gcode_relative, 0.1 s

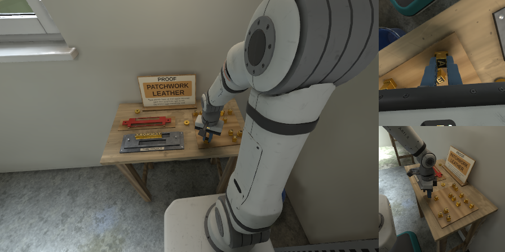R 403 12 845, 1 0 -100, 44 90 0, 15. Camera 1 141 1419, 64 -7 -76, -11 -99 0

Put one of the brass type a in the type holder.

G91 G1 X0.2 Y2.0 Z9.4 A0.0 B0.0 C-0.9 S0.3
